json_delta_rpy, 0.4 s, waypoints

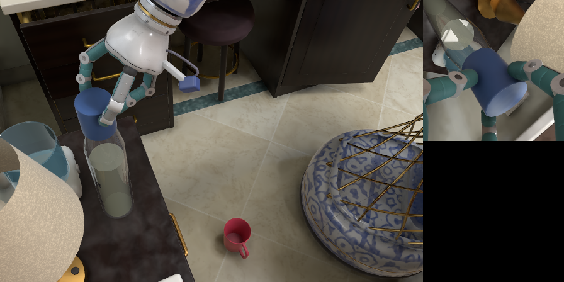R 706 583 956, 37 48 -80, 50 62 61, 45, tips 0 -27 144, 29 8 146, -33 12 147. Camera 448 885 1410, 15 -55 -82, -93 -35 6

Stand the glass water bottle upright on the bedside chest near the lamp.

{"arm": {"position": {"x": -4.8, "y": -4.1, "z": -6.0}, "rotation": {"roll": -1.1, "pitch": 2.8, "yaw": 0.0}, "grip": 0.21, "thumb": {"thumb_x": -1.0, "thumb_y": 0.5, "thumb_z": -0.1}, "index": {"index_x": -33.2, "index_y": 1.4, "index_z": -14.1}, "middle": {"middle_x": 36.6, "middle_y": -2.7, "middle_z": -16.0}}}
